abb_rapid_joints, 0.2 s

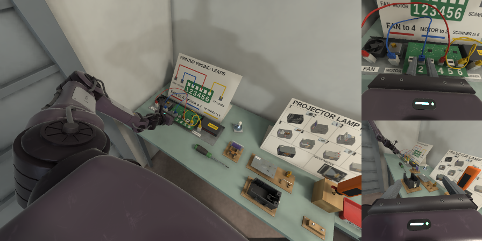R joints -1 76 -58 81 39 64 -130, 396 -343 176, 49 87 -7, 84 -45 31, 110. L joints 55 64 -122 75 33 -17 -81, 544 466 55, 85 6 -52, 7 -100 0, 24. Torso joints 856. Base. Head 40 52. Camera 112 48 759, 47 39 -79, 64 -77 0
T_ROB_R: MoveAbsJ [-1.4,76.1,-57.6,80.6,38.5,64.0,-130.0], vmax, fine, tool0;
T_ROB_R: g_MoveTo 110.0;
T_ROB_L: MoveAbsJ [54.9,64.3,-121.8,75.3,32.6,-16.9,-80.8], vmax, fine, tool0;
T_ROB_L: g_MoveTo 23.7;
Set_torso [855.6];
Set_base [0.0,0.0,0.0];
Set_head [39.8,52.1];

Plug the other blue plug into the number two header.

T_ROB_R: MoveAbsJ [-1.5,76.1,-57.6,80.5,38.6,64.0,-130.0], vmax, fine, tool0;
T_ROB_L: MoveAbsJ [58.3,71.3,-122.1,84.7,28.9,-17.3,-84.2], vmax, fine, tool0;
T_ROB_L: g_MoveTo 49.7;
Set_base [-0.1,-0.1,0.0];
